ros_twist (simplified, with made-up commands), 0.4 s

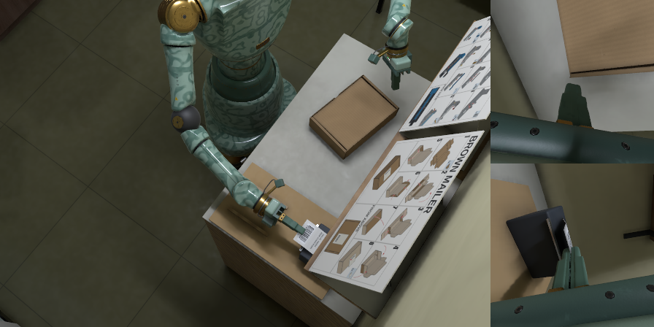R 741 -321 110, 95 30 -11, 10 3 99, 0. L 569 216 148, 42 -19 -89, -81 35 -46, 0. Base. Camera 1003 -632 1725, -31 18 -93, 61 79 -5

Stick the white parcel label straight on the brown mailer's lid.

right_twist: {linear: {x: -0.160, y: 0.112, z: 0.067}, angular: {x: 0.02, y: -0.02, z: -0.04}}
right_gripper: {position: 0.000}
left_twist: {linear: {x: 0.000, y: 0.000, z: 0.000}, angular: {x: 0.00, y: 0.00, z: 0.00}}
left_gripper: {position: 0.000}
cmd_vel: {linear: {x: 0.000, y: 0.000}, angular: {z: 0.000}}
